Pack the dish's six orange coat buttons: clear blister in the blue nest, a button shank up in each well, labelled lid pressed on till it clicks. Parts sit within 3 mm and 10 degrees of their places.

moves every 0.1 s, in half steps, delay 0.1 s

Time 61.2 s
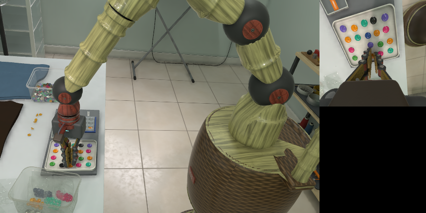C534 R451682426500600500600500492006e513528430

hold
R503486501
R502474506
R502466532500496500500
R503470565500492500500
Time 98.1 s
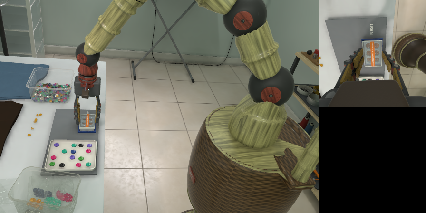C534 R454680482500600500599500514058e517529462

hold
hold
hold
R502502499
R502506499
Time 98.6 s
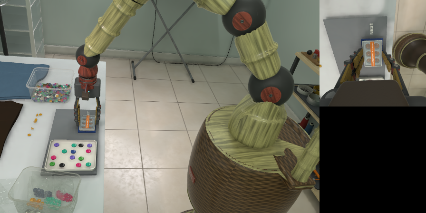C534 R454682482500600500599500514058e517529462

R502510499
R502510499
R502512499
hold
hold
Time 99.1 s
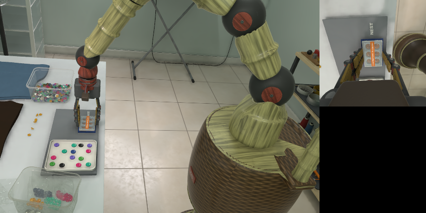C534 R454682482500600500599500514058e516531462

R502502499
R502496499500500500514
R503496498500500500513
hold
hold
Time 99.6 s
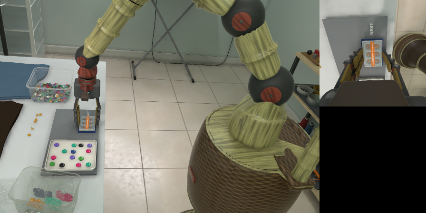C534 R454683482500600500599500514062e516530462

hold
hold
R502494499500500500520
R502482499
R502464499499500503500
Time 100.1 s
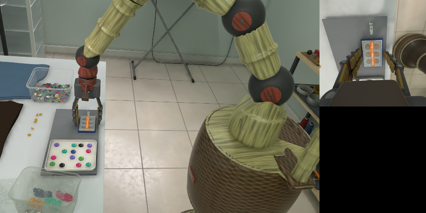C534 R454682482500600500599500514071e516530462

R506440498504500517500
R511424498509500532500
R519408492517500551500
R525404491522500562500
R531410489520500563500
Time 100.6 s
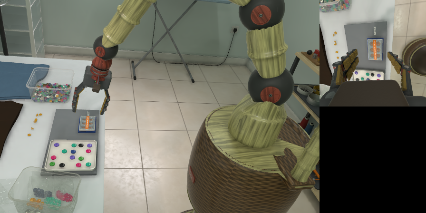C534 R456665481473596509596525515091e530516458

R531424489518500555500
R524446493512500540500
R517466496509500528500
R508484497
R506494498502500503500
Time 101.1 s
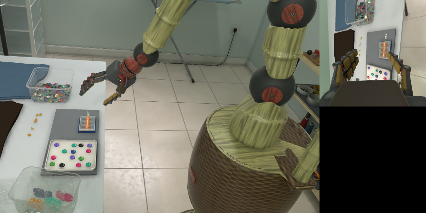C534 R462651479439577519579558520091e550504451

hold
hold
hold
hold
hold
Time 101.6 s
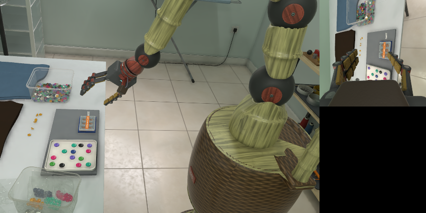C534 R462650479439577520579558520091e550504451

hold
hold
hold
hold
hold
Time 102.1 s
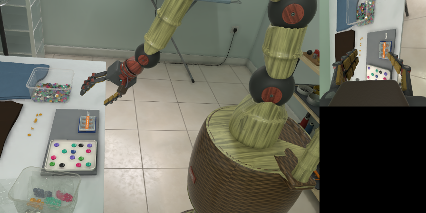C534 R462650479439577520579558520091e550504451

done
